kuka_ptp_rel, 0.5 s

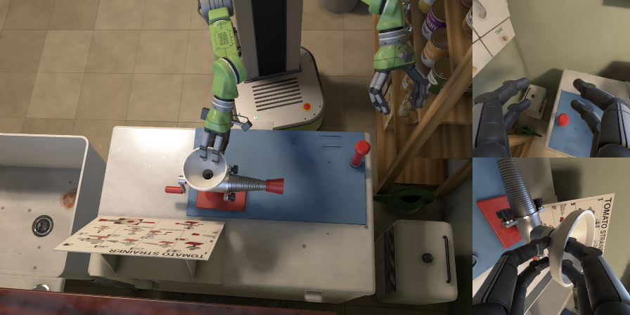R joints 0 -17 63 68 0 -85 54, 629 -295 240, 63 -39 -67, 58 -33 74, 0, tips 19 -6 146, 18 8 146, -18 6 147, -18 -7 146. L joints -1 -19 82 68 26 -90 118, 651 195 394, 82 1 -58, 1 -100 0, 64, tips 19 40 147, 18 -40 147, -18 -40 146, -18 40 147. Torso joints 837. Base. Camera 1088 -184 1424, -35 -3 -94, 17 98 -10

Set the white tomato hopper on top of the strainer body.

R: PTP_REL {A1 0.01, A2 -0.04, A3 -0.05, A4 0.02, A5 -0.05, A6 0.11, A7 -0.02}
R: GRIP(9.3)
R: SET_thumb({thumb_x 0.6, thumb_y -15.1, thumb_z 3.5})
R: SET_index({index_x -0.5, index_y 19.6, index_z 6.2})
R: SET_middle({middle_x -0.5, middle_y 21.2, middle_z 6.3})
R: SET_ring({ring_x -0.5, ring_y -19.5, ring_z 6.2})
L: PTP_REL {A1 -5.92, A2 -6.38, A3 -9.90, A4 2.48, A5 -13.77, A6 15.24, A7 5.13}
